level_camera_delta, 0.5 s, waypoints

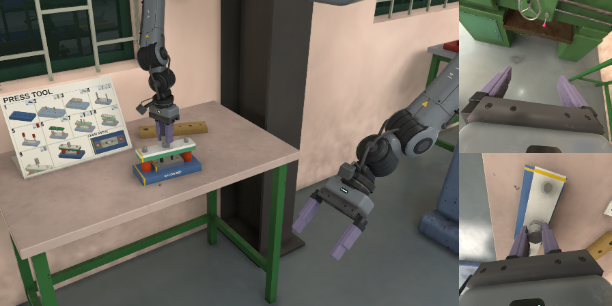R -212 722 1421, 0 100 0, -81 0 58, 28. L 182 594 732, -59 67 -44, -60 0 80, 94. Base. Camera 854, 1 48 88, 100 -1 0

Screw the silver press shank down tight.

R500500500499546499488 L500500500
